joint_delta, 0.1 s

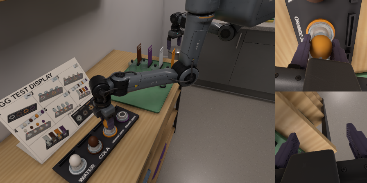R joints 17 -3 -11 80 -1 -97 12, 523 -148 92, 0 0 -100, 0 -100 0, 94. L joints -1 1 72 99 6 -99 19, 151 625 79, 0 0 -100, 99 11 0, 41. Torso joints 606. Base. Camera -367 797 680, 65 -43 -63, -58 -81 -4

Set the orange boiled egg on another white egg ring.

L500498500499500503500496 B500500500
